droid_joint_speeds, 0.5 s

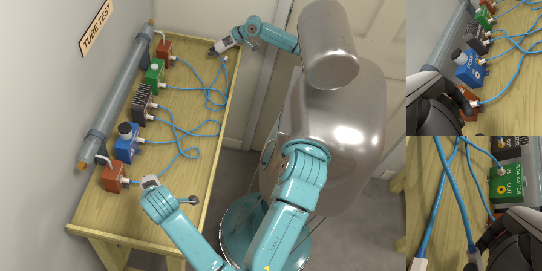R joints -4 46 18 107 62 -56 -67, 466 -462 41, 46 -35 -82, 61 79 0, 3, tips 18 33 106, 18 58 108, 6 44 63. L joints 19 67 4 118 88 -80 -18, 414 342 177, 0 0 -100, -69 72 0, 15, tips 17 -26 107, 17 -69 107, 6 -43 74. Torso joints 328. Base. Camera 195 726 1108, 14 -56 -81, -95 -31 5

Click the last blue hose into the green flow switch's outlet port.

[0.77, -0.03, -0.74, -0.19, 0.35, -0.31, -0.49, 1.00, 0.001, 0.006, -0.003, 0.003, -0.005, -0.003, 0.000, 0.000, 0.000, -0.01, 0.00, 0.00, 0.00, 0.00, 0.00, 0.00, 0.84, 0.000, 0.000, 0.000, 0.000, 0.000, 0.000, 0.000, 0.000, 0.000, 0.001, 0.000, 0.000, 0.000]
